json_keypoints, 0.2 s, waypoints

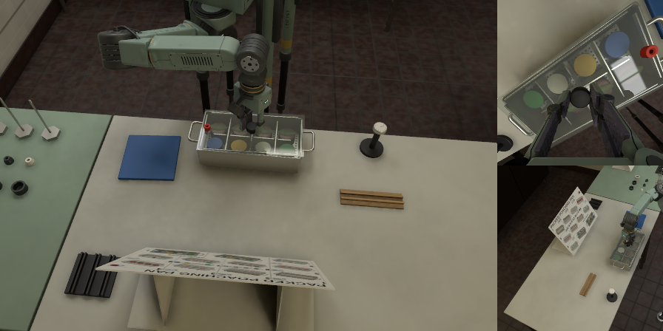R 504 248 109, 0 0 -100, -29 -96 0, 32. Base. Camera 1162 516 933, -53 -22 -82, -39 92 0
{"arm": {"points": [503.8, 247.7, 229.0, 511.5, 273.2, 109.0, 496.5, 222.9, 108.9]}, "base": [0.0, 0.0, 0.000]}

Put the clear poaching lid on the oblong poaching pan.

{"arm": {"points": [505.0, 246.4, 227.0, 511.4, 268.5, 106.9, 497.8, 223.8, 107.0]}, "base": [-0.1, 0.1, 0.000]}
